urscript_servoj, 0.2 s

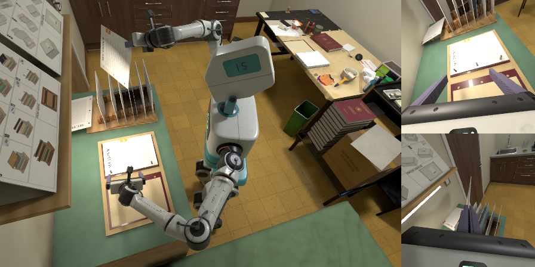R joints 156 14 -116 77 -87 95 102, 542 -191 558, 70 -47 -53, -69 -65 -34, 2. L joints 106 69 -116 101 -53 44 -64, 521 235 122, 32 -63 -71, -94 -30 -16, 128. Torso joints 375. Base. Camera 247 691 1151, -6 -59 -80, -99 -5 12
servoj([2.7153, 0.2452, -2.0267, 1.3424, -1.5166, 1.6579, 1.7778]) # right
rq_move(251) # right
servoj([1.8453, 1.2125, -2.0168, 1.7565, -0.9186, 0.7693, -1.1103]) # left
rq_move(0) # left
set_torso([0.375])
set_base([0.000, 0.000, 0.0000])

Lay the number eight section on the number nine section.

servoj([2.7086, 0.4076, -1.9506, 1.4801, -1.4960, 1.5194, 1.7764]) # right
rq_move(255) # right
servoj([1.8463, 1.2119, -2.0176, 1.7572, -0.9211, 0.7689, -1.1074]) # left
set_base([0.000, 0.000, -0.0001])
